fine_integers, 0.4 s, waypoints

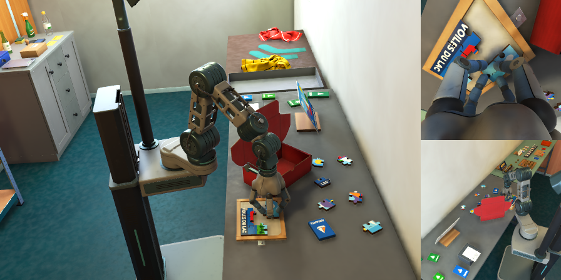R 350 -362 34, 0 0 -100, 98 -20 0, 35, tips 0 -23 158, 21 0 158, 0 31 158, -22 0 158. Base. Camera 91 -1467 1022, 6 85 -52, 98 -14 -11
35020,-36186,3404,24334,19814,-10,3464,0,-2313,15791,2093,0,15789,0,3051,15792,-2216,0,15784,0,0,0

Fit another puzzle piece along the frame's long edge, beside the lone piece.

35159,-35414,3382,24338,19829,5,1984,0,-1716,15572,1299,0,15450,0,2316,15549,-1445,0,15447,-1,0,0
